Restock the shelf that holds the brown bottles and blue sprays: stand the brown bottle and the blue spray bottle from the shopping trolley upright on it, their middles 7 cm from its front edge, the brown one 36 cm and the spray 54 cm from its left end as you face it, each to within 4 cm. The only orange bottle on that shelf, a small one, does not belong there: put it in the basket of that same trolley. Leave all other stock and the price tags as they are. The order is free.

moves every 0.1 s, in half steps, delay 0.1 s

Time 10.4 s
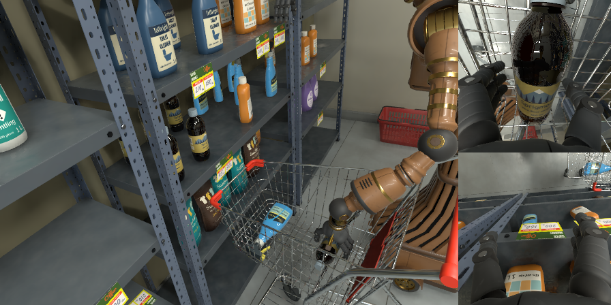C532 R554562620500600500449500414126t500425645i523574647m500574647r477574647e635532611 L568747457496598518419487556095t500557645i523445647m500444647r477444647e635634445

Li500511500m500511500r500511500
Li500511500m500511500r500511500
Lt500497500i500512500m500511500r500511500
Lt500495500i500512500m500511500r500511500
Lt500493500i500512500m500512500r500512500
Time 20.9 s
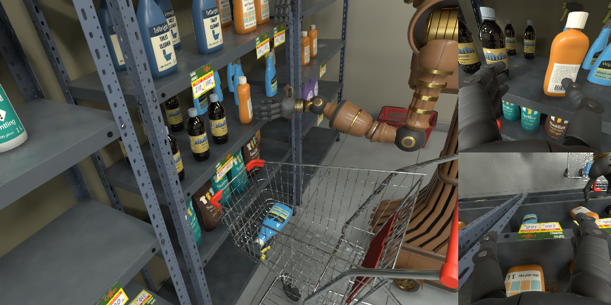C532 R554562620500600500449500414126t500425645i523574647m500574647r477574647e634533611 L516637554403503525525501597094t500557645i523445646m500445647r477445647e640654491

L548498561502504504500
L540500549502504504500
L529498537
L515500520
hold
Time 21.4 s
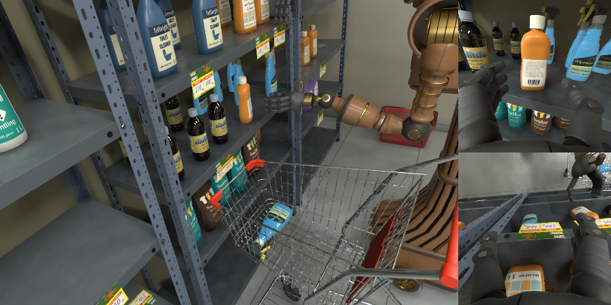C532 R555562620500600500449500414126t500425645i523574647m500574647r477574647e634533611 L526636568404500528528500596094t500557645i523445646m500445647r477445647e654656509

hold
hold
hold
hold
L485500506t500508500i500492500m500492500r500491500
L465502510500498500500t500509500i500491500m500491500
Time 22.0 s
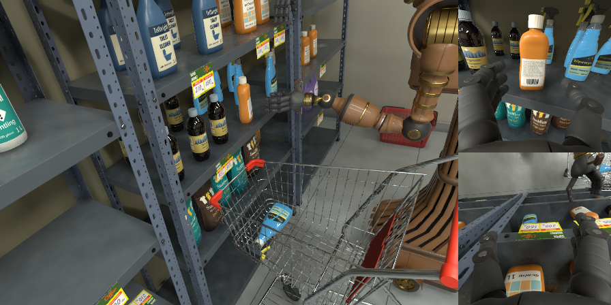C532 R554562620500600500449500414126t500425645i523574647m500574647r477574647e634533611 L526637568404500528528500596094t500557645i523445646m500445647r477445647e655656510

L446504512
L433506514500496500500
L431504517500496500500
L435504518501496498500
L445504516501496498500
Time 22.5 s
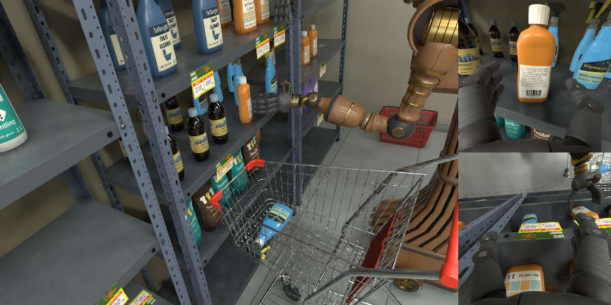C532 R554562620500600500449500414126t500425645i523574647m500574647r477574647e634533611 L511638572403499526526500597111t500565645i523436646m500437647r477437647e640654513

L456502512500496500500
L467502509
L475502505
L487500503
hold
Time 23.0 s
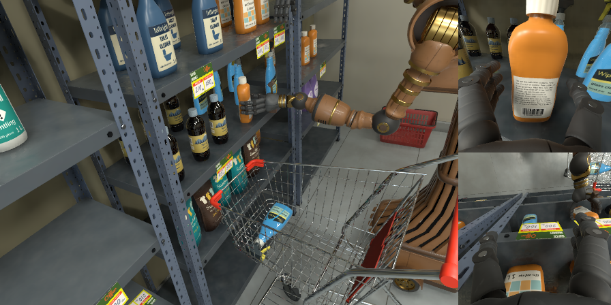C532 R554562620500600500449500414126t500425645i523574647m500574647r477574647e634533611 L499639575403499523523500597112t500566645i523436646m500437647r477437647e629651517

hold
Lt500495500i500505500m500503499r500503499
Lt500487500i500513500m500511499r500511499
Lm500511500r500511500
Lt500490500i500513500m500512500r500512500
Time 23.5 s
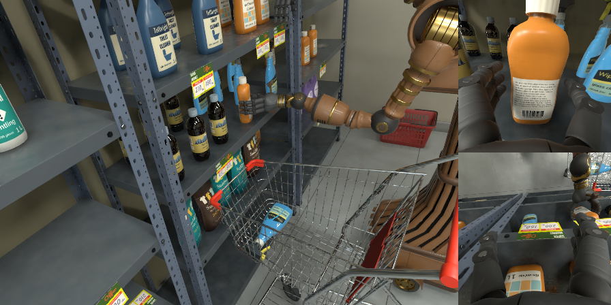C532 R554562620500600500449500414126t500425645i523574647m500574647r477574647e634533611 L499639575403500523523500597099t500559645i523444646m500443646r477443646e629650517

Li500513500m500513500r500513500
Lt500496500i500513500m500512500r500512500
Lt500494500i500512500m500512500r500512500
Lt500492500i500499500m500505500r500499500
Lt500501500i500501500m500501500r500501500
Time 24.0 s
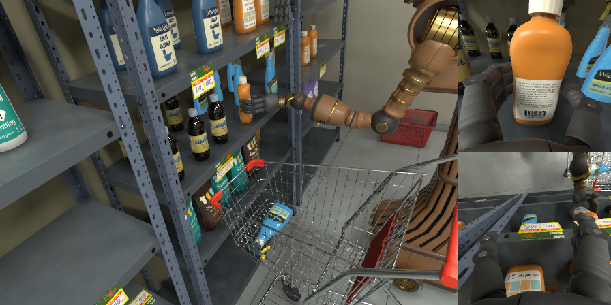C532 R554562620500600500449500414126t500425645i523574647m500574647r477574647e634533611 L499639575403500523523500597076t500552645i523459647m500459647r477459647e629650517

Lt500490501i500506500m500505500r500505500
Lt500478499i500513499m500512499r500513499
Lt500468496i500517498m500517498r500517498
L501498498
L504490498t500466494i500519497m500519497r500519497
L511480496
L522474490
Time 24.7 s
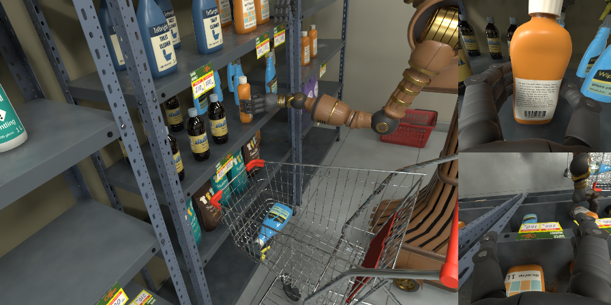C532 R554562620500600500449500414126t500425645i523574647m500574647r477574647e634533611 L499639575403500523523500597073t500550645i523460647m500459647r477459647e629651517

L535476483
L548480477
L556484474
L566490472
L570492470
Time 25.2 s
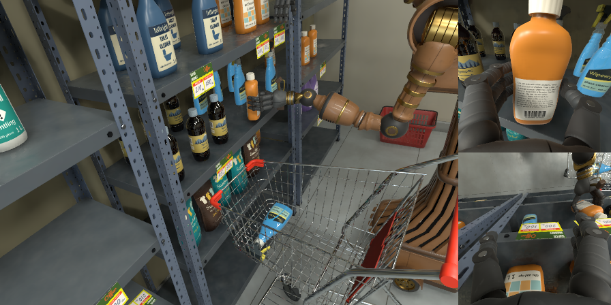C532 R554562620500600500449500414126t500425645i523574647m500574647r477574647e634533611 L509634570403500523523500597072t500549645i523460647m500459647r477459647e638654513

L563490472
L551492477
L527494486
hold
hold
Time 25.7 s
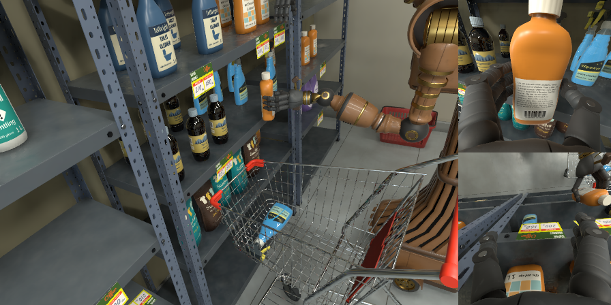C532 R555562620500600500449500414126t500425645i523574647m500574647r477574647e634533611 L524633564403500523523500597072t500549645i523460647m500459647r477459647e652656508

hold
L494504482504498495500
L485514459505496488500
L478522439507494482500
L472526427508494478500
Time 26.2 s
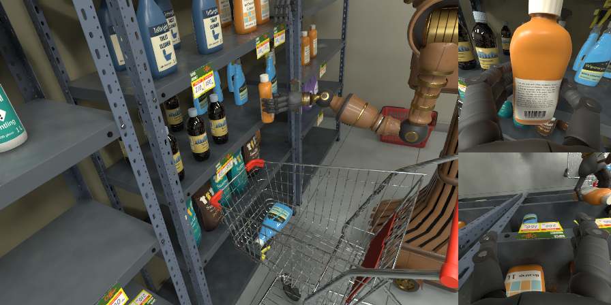C532 R554562620500600500449500414126t500425645i523574647m500574647r477574647e634533611 L522635559402504522522497598072t500549645i523460647m500459647r477459647e649656503

L469532419508494475500
L467534415509492474500
L468534411509490471500
L471532407507490470500
L475536406509490468500
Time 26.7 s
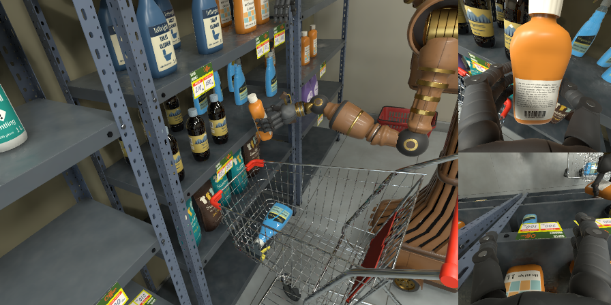C532 R554562620500600500449500414126t500425645i523574647m500574647r477574647e634533611 L513645537405526517513485598072t500549645i523460647m500459647r477459647e635651477

L480540405510490466500
L486540408508490465500
L492542410507488467500
L498548412509488468500
L503552416510488466500
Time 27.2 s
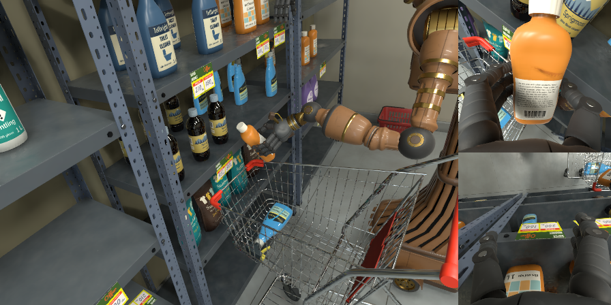C532 R554562620500600500449500414126t500425645i523574647m500574647r477574647e634533611 L508658511416553511497475597072t500549645i523460647m500459647r477459647e623633450

L513558422508490465500
L522564427510490466500
L527568431511490468500
L530570434510490469500
L536572436509490471500
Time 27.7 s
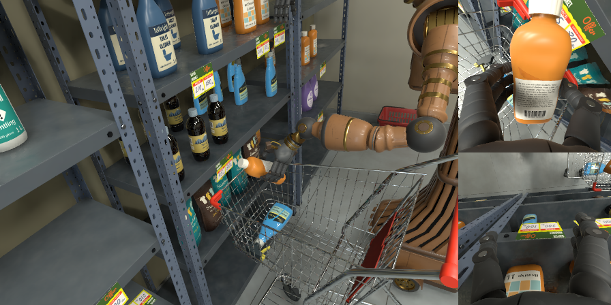C532 R554562620500600500449500414126t500425645i523574647m500574647r477574647e634533611 L512677490435576510478469593072t500549645i523460647m500459647r477459647e620618437

L540572437510490472500
L547574440511488475500
L551574446509488476500
L555574453508490478500
L559572455508490481500
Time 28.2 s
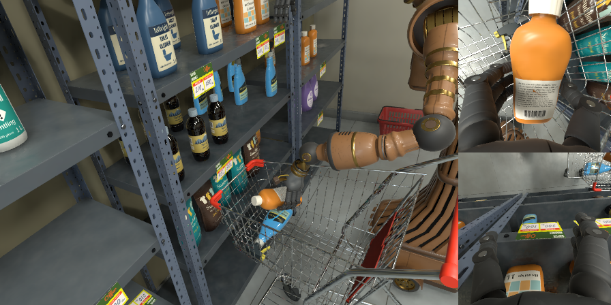C532 R554562620500600500449500414126t500425645i523574647m500574647r477574647e634533611 L524699473455589512461468586072t500549645i523460647m500459647r477459647e623616434

L559570458508488481500
L560570459508488481500
L565570463507488482500
L566568464506488484500
L563564472506490487500
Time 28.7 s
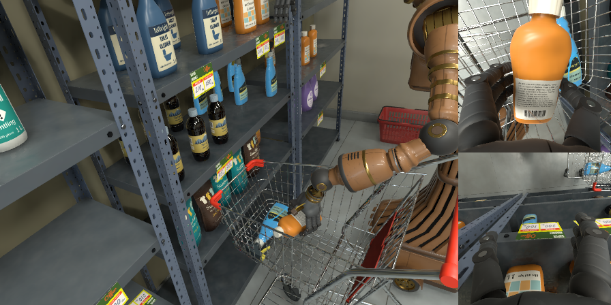C532 R554562620500600500449500414126t500425645i523574647m500574647r477574647e634533611 L540720462470594515446470579072t500549645i523460647m500459647r477459647e630621435

L553558477506492490500
L538550485504494493500
L522542492501496496500
L510522498
L503504500
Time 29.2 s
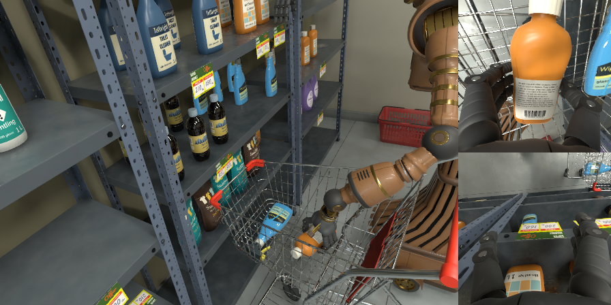C532 R554562620500600500449500414126t500425645i523574647m500574647r477574647e634533611 L553736457477596518438472574072t500549645i523460647m500459647r477459647e634629440

hold
hold
L500508497501502498500
L500522494
L501526493
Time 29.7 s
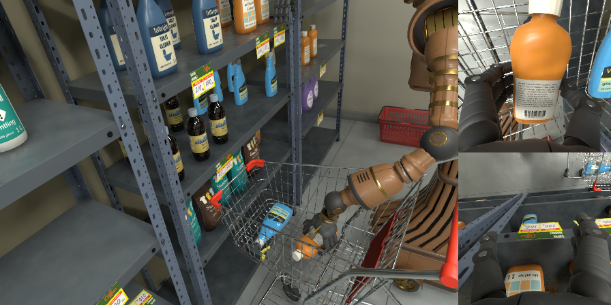C532 R554562620500600500449500414126t500425645i523574647m500574647r477574647e634533611 L553739456478596518439472574072t500549645i523460647m500459647r477459647e634630442

L501524493498500499500
L500520497
L500514497
L501510496
L500514497
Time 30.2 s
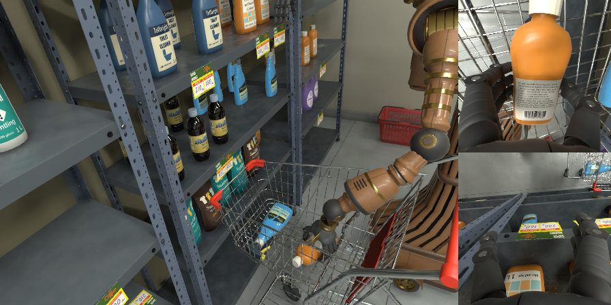C532 R554562620500600500449500414126t500425645i523574647m500574647r477574647e634533611 L553745455479596518439473574072t500550645i523460646m500460646r477460646e631634448

L500514497
hold
hold
hold
Lt500474498i500514499m500513499r500514499
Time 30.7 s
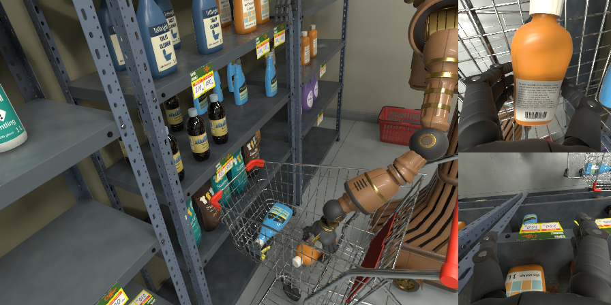C532 R555562620500600500449500414126t500425645i523574647m500574647r477574647e634533611 L553745455479596518439473574072t500551645i523461646m500461646r477461646e630635448

L501510496t500491500i500505500m500505500r500505500
L501508496t500501500i500499500m500499500r500499500
Lt500502500i500498500m500498500r500498500
Lt500502500i500496500m500496500r500496500
L501500498t500503500i500495500m500495500r500495500
L505484497t500511500i500485500m500485500r500485500
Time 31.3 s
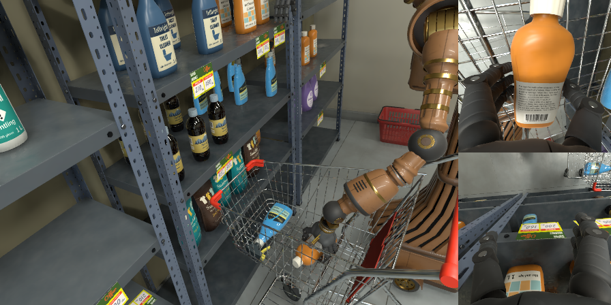C532 R554562620500600500449500414126t500425645i523574647m500574647r477574647e634533611 L552746455479596518439473574077t500554644i523459646m500459646r477459646e630635449

L507468495t500520499i500481500m500478500r500478500
L504454495t500514500i500483500m500480500r500480500
L505444494t500506500i500487500
L508440494
L507442498m500498500
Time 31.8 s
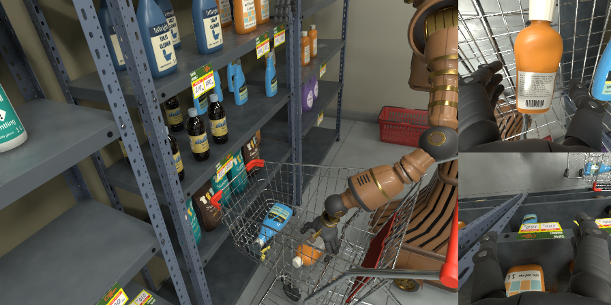C532 R554562620500600500449500414126t500425645i523574647m500574647r477574647e634533611 L554737453479596517439473574116t500570644i523438647m500436647r477436647e634628440

L496450505501498498500
L481458513503496497500
L463466526501492496500
L448470537502490494500
L438474552502488494500
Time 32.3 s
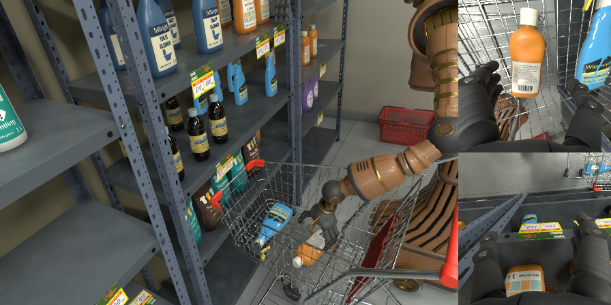C532 R555562620500600500449500414126t500425645i523574647m500574647r477574647e634533611 L550724456480596517435474572117t500568644i523434647m500434647r477435646e631619433

L432478566501486493500
L431480576501484493500
L433482577501484493500
L438482574500484494500
L445482566500486494500
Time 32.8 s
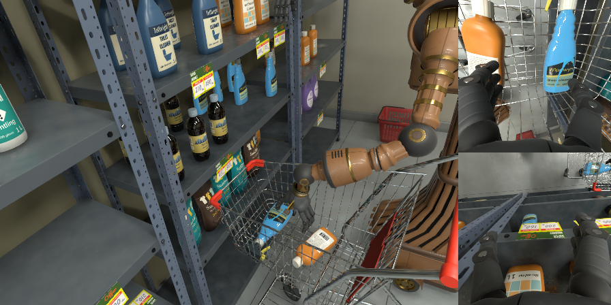C532 R554562620500600500449500414126t500425645i523574647m500574647r477574647e634533611 L532718474484597517425477562117t500568644i523434647m500434647r477435646e620630449

L458484553500490497500
L468488541500492497500
L484494523
R503498497
L501498498
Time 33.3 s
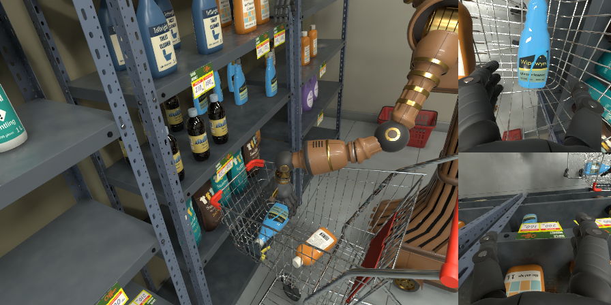C532 R554562620500600500449500414126t500425645i523574647m500574647r477574647e634533611 L521715487487598515418481554117t500568644i523434647m500434647r477435646e611634463

L500498500
Re503494500 L499500502
hold
hold
L501498498
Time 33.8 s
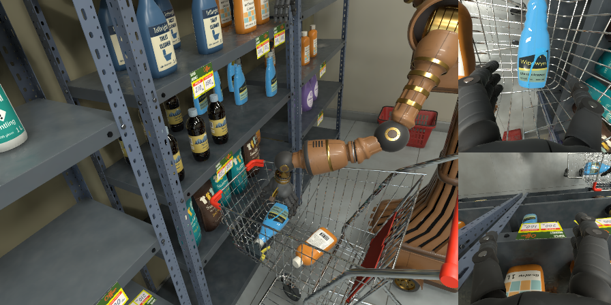C532 R554562620500600500448500414126t500425645i523574647m500574647r477574647e635532611 L521715487486598515419480555117t500568644i523434647m500434647r477435646e611634463

hold
L501500496
L501500496
hold
hold
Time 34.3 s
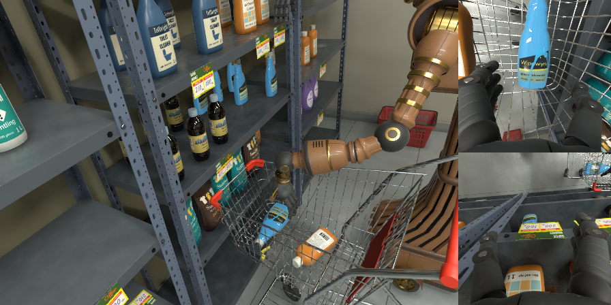C532 R554562620500600500449500414126t500425645i523574647m500574647r477574647e635532611 L521715486486598515419480555117t500568644i523434647m500434647r477435646e611634463

L500512500
L500528503
L498544506497498500500
L496554505
L495556503
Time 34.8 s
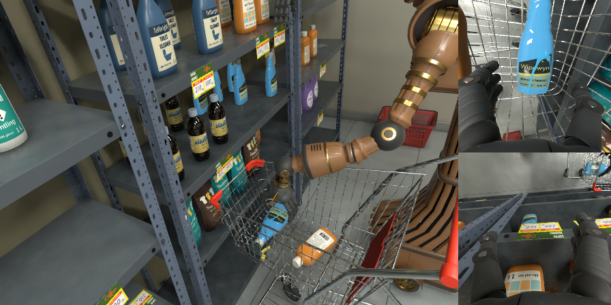C532 R554562620500600500449500414126t500425645i523574647m500574647r477574647e635532611 L521723487486598514418481554117t500568644i523434647m500434647r477435646e609635467

L495554503497500500500
L496546505
L496538505
L496530505498500499500
L499522502
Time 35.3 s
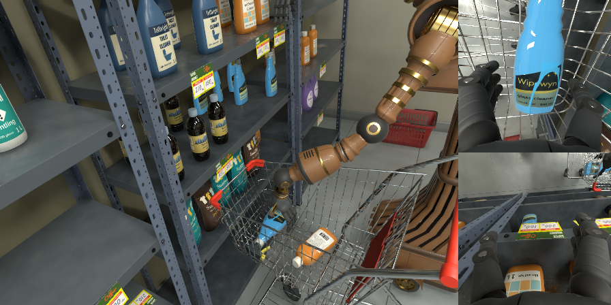C532 R554562620500600500449500414126t500425645i523574647m500574647r477574647e635532611 L520736488487598513418482555117t500568644i523434647m500434647r477435646e602635479

L500510500
Re499504502 L500502500
hold
R501498498
hold
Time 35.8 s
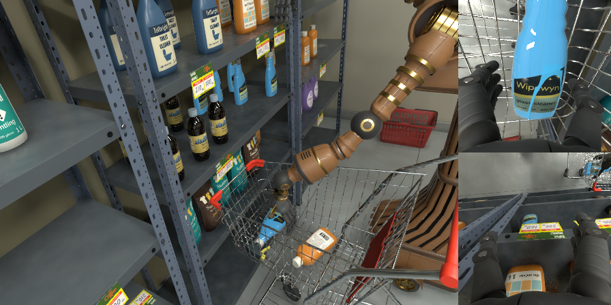C532 R555561620500600500448500414126t500425645i523574647m500574647r477574647e635533611 L519738489487598513418482555117t500568644i523434647m500434647r477435646e598633484

hold
hold
R501500498
L502498501
R502498501 L502498504
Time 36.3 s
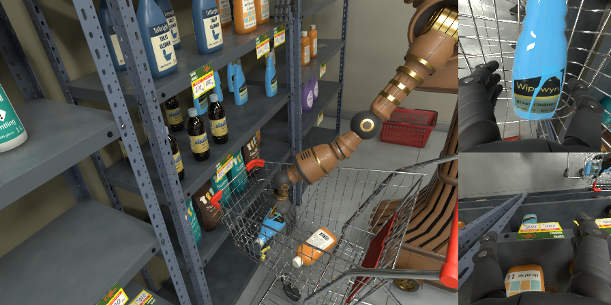C532 R554562620500600500449500414126t500425645i523574647m500574647r477574647e634533611 L519738488487598513418482555117t500568644i523434647m500434647r477435646e598633484

hold
hold
L500500500
hold
R500500500 Lt500490500i500508500m500509500r500509500
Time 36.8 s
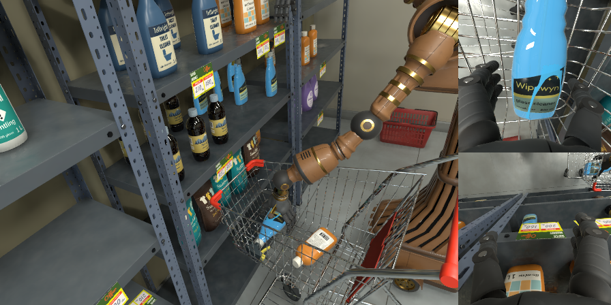C532 R554562620500600500449500414126t500425645i523574647m500574647r477574647e634533611 L519738489487598512418482555117t500568644i523434647m500434647r477435646e598633484

Lt500486500i500512500m500512500r500513500
Li500512500m500512500r500512500
Lt500492500i500512500m500512500r500512500
Lt500495500i500512500m500512500r500513500
Lt500507500i500512500m500512500r500512500
